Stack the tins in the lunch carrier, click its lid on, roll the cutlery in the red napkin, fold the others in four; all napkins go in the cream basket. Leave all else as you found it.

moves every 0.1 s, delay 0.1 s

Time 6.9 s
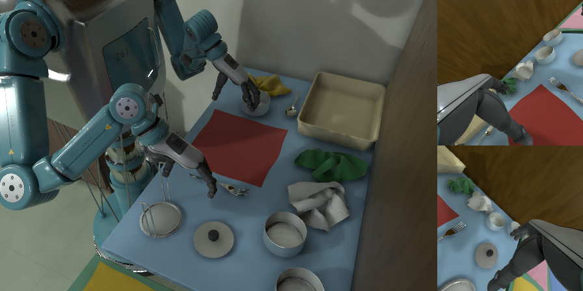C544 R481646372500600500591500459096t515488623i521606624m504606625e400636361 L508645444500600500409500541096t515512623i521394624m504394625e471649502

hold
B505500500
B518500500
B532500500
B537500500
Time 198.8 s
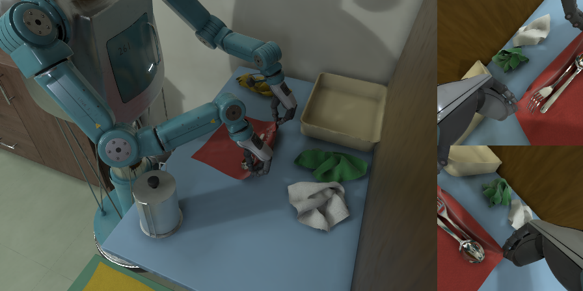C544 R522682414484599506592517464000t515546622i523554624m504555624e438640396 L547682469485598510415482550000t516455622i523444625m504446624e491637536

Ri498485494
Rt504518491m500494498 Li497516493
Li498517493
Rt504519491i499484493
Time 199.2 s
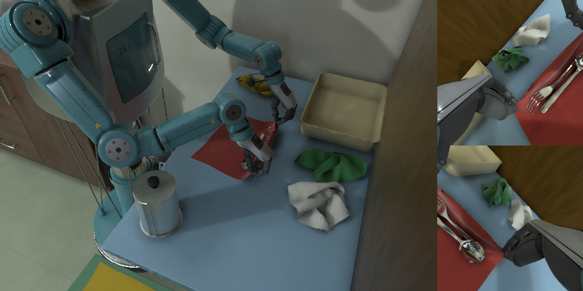C544 R522682414484598506592517464000t514545622i520554625m504554624e438640396 L547682469485598510415482550000t515455623i522443625m504446624e491637536

hold
Lt502479490m500507497
hold
hold
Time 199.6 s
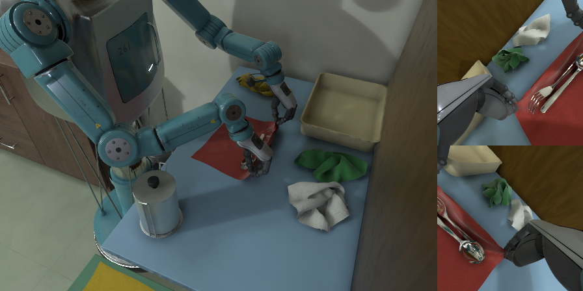C544 R522682414484598506592517464000t513545622i518555625m504554624e439640396 L547682469485598510415482550000t516455623i523444625m504447625e491637536

hold
Rm501494497
hold
hold
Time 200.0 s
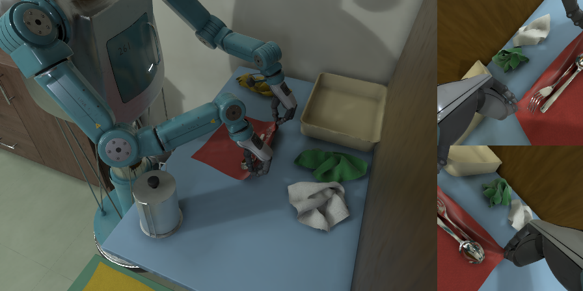C544 R522682414484599506592517464000t513545622i518555625m504554624e439640396 L547682469485598510415482550000t516455623i523444625m504447625e491637536

hold
R499500501 L499500501
R497500501 L497501501
R495500502500499500500 L495501503
R492501503 L493501504
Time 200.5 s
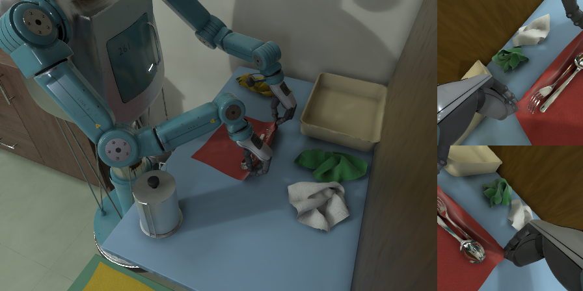C544 R521682414484598506592517464000t513545622i518555625m504554624e438641396 L546682470485598509415482550000t516455623i523444625m504447625e491637536

R490502504 L491500505499500500500
R489501505501500500500 L489500505
R489501505 L489501505
R489503505 L489502505
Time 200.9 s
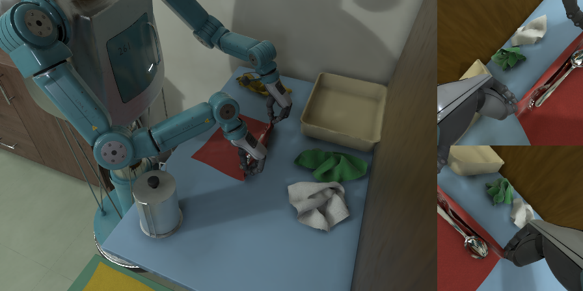C544 R517682416484599506592517464000t513545622i518555625m504554624e435642395 L542683472485598509415483550000t516455623i523444625m504447625e488639540

R489503505 L489503505
R489504505 L489504504
R489504505 L489505504
R490505505 L489505505
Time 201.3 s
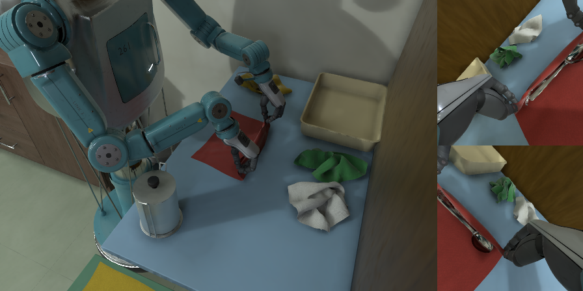C544 R512684418484598507592517465000t513545622i518555625m504554624e430645395 L537684474485598509415483550000t516455623i523444625m504447625e485640544

R490506505 L490505505
R490506505 L490506505
R490506504 L490506504
R490506504 L490506504
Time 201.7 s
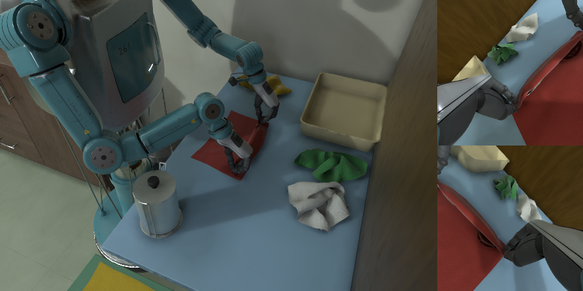C544 R508686420484598507592517465000t513545622i518555625m504554624e426647396 L533686476485598509415483550000t516455623i523444625m504447625e481642547

R491506504 L492506504
R493506503 L493506504
R495504502 L495504502
R497503502 L497503501
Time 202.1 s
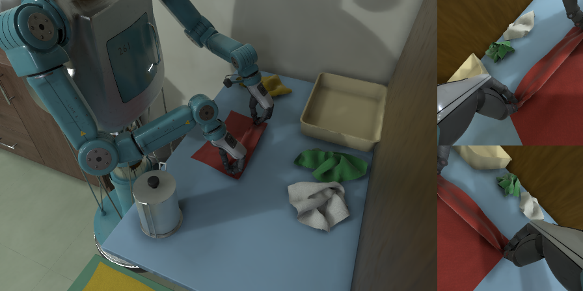C544 R504688421484598507592517464000t513545622i518555625m504554624e424648396 L530689477485598509415483550000t516455623i523444625m504447625e480642548

hold
hold
L500500500
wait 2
L500500500500500499500
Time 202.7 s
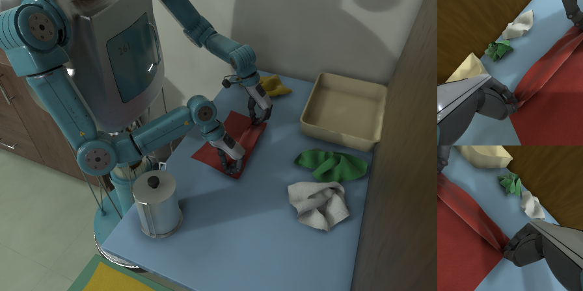C544 R504689422484598507592518465000t513545622i518555625m504554624e423648396 L529689478485598509415483550000t516455623i523444625m504447625e479642549

R499500500499500499500 L500501500499500499500
R499501500499500497500 L500502501498500498500
R499503499498500496500 L500502501498500496500
R499504499498500495500 L500503501498500495500
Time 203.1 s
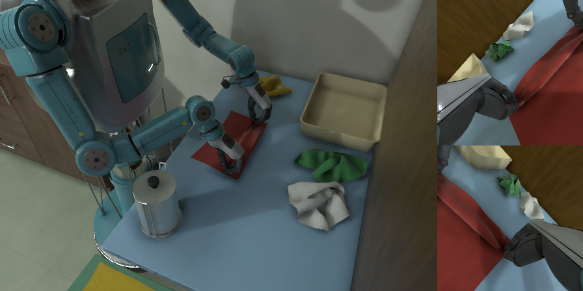C544 R504689422487599506592515464000t513545622i518555625m504554624e422649396 L529690478487599507415486550000t516455623i523444625m504447625e478643550

R499504499498500495500 L500503500497500495500
R499503500498500495500 L501502500497500495500
R500501499498500494500 L502502500497500495500
R501501499498500495500 L504502500497500495500
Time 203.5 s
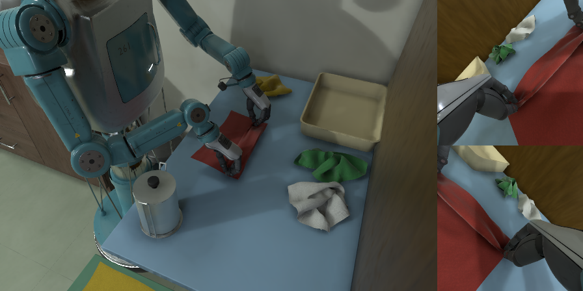C544 R504691421495600502593505464000t513545622i518555625m504554624e418650395 L530691478496600502414495551000t516455623i523444625m504447625e474644552

R502501498498500496500t505520491 L504501499498500496500
R502501499499500497500
R501501499499500498500 L502500499499500499500
L501501500
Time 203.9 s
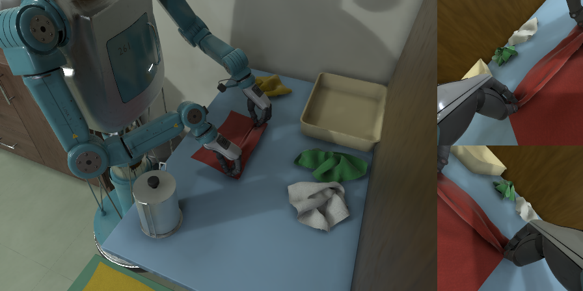C544 R504691421500600500593500464000t513545622i518555625m504554624e417650395 L531691477499600501414499551000t516455623i523444625m504447625e474644553

hold
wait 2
Rt504517493i502485494m500496498 Lt502482492i497514494m501505497
Rt503504497i502495497m500502499 Lt501495497i497505497m501498499
Rt502489501i502505499m500508500 Lt500510501i498495500m500491501
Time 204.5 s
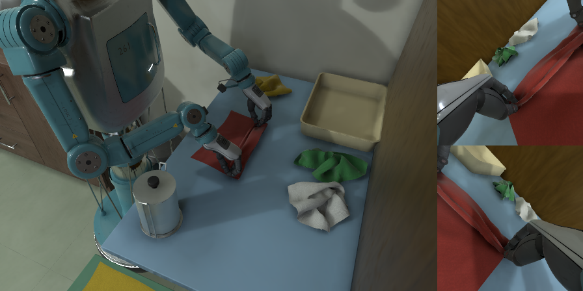C544 R505691421500600500593500464000t513545622i519555625m504554624e417650395 L531691477500600500414500551000t516455623i523444625m504447625e473644553

Rt501484502i500510500m500510501 Lt500516502i498492500m500489501
Rt501482503i500510501m500509502 Lt500518502i499491500m500490501
Rt500490501m500505501 Lt500511501i500494500m500495500
Rt500497500i500502500m500501500 Lt500504500i500498500m500499500
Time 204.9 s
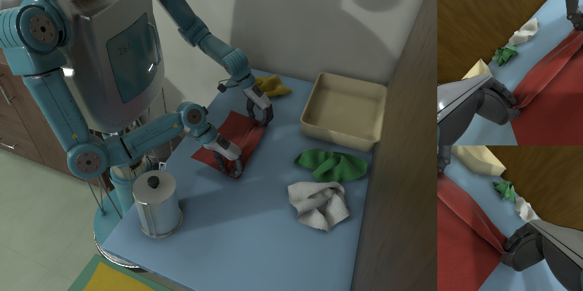C544 R505691421500600500593500464017t515532624i521563625m504564625e417650395 L531691477500600500414500551016t515468624i521437625m504436625e473644553

hold
Ri500499500 Lt500499500
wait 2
R500497500 L500497500
R499494500t500499500i500501500m500501500 L500494501t500501500i500499500m500499500
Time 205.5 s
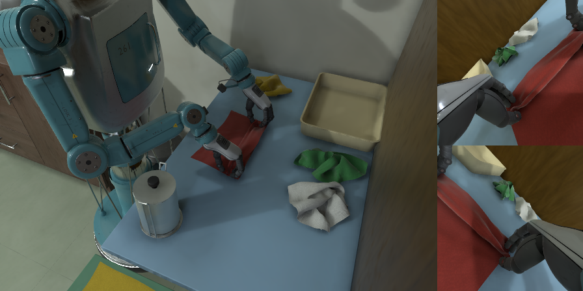C544 R504691421500600500593500464021t515529624i521565625m504565625e417650395 L531691477500600500414500551021t515471624i521435625m504435625e473644553

R499490499 L500490501
R498488499t500498500i500502500m500502500 L499487501t500502500i500498500m500498500
R498486500 L499486501
R499487500i500502500e503498495 L499487502m500498500
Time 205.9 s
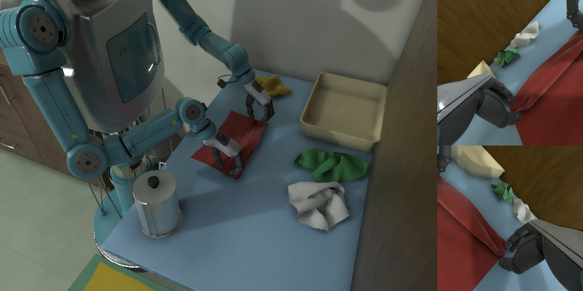C544 R504687420500600500593500464024t515527624i521566625m504566625e417650395 L531687478500600500414500551024t515472624i521434625m504434625e474643554

R500489500i500501500m500501500 L500490502t500501500m500499500
R499492499 L500493501
R499496500 L500496500
hold
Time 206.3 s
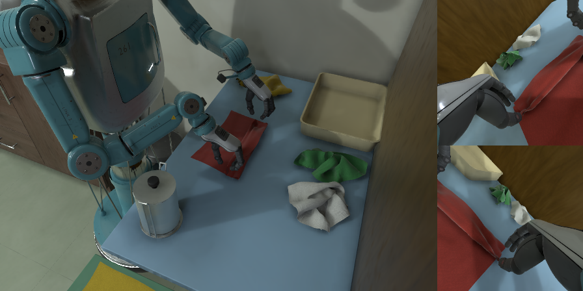C544 R504683420500600500593500464025t515527624i521567625m504567625e418649393 L531683478500600500414500551026t515473624i521433625m504433625e475642555

hold
hold
R498500502 L497500501
R495500505t500498500i500502500m500502500 L494500503t500502500i500498500m500498500
R489501511500499499500 L489501506500499499500
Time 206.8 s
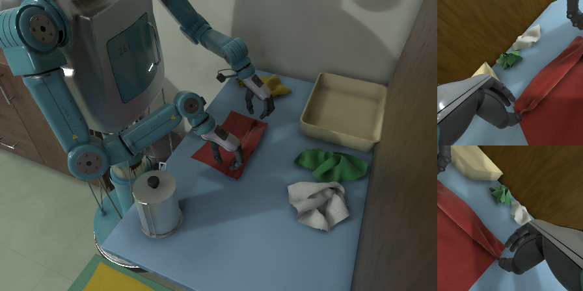C544 R503682421500600500593500464025t515527624i521567625m504567625e418649393 L530683478500600500414500551026t515473624i521433625m504433625e475642555

R484501515t500497500i500503500m500503500 L485501508t500503500i500497500m500497500
R481500519500499499500t500497500 L481500510499499499500e488498516
R479501522500498499500t500497500i500503500m500502500 L479500511499499499500t500503500i500497500m500498500
R477501523499498499500t500497500m500502500 L478501512499499498500t500503500m500498500
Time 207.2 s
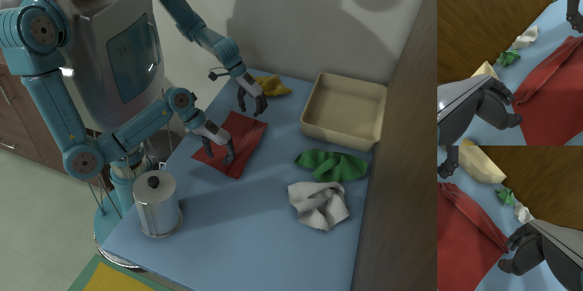C544 R496683428502600500594498466032t515524624i521570625m504570625e413651396 L523683482501600499413502549032t515476624i521430625m504430625e471642560

R477501522499498499500t500497500i500503500m500503500 L478501512i500498500m500498500
R480501520500498499500t500497500m500503500 L479501510500499499500t500503500i500497500m500497500
R483501517500499499500i500502500 L483501509500498499500i500498500
R488500512 L488501506
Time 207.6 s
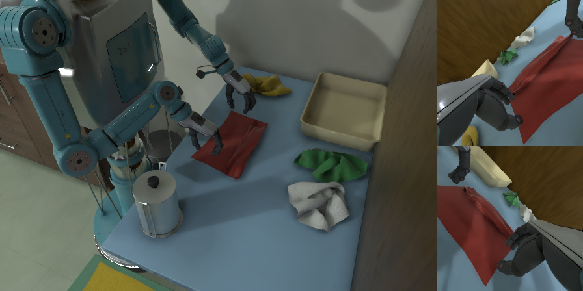C544 R487683437504600499595496468038t515521624i521573625m504573625e407653399 L514683487504600498412504548038t515479624i521427625m504427625e464641566

R492500508e497500500 L492500504
R497501504500499500500e500499498
hold
R500500500
